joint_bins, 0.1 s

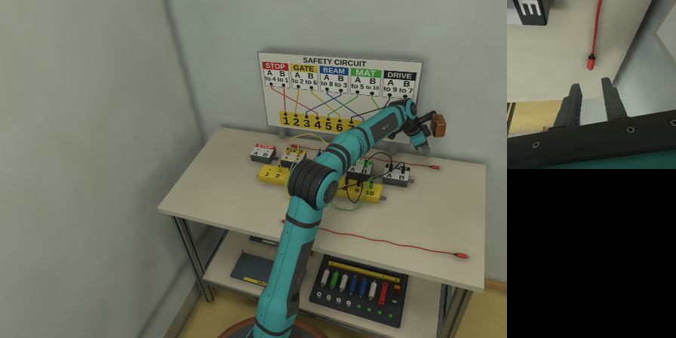R joints 19 24 79 -28 61 64, 882 -373 93, 15 -49 -86, 95 30 -1, 28. Base. Camera -440 -353 1150, 66 38 -66, 39 -91 -14

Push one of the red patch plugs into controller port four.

128 128 129 126 127 130 66 128 128 128
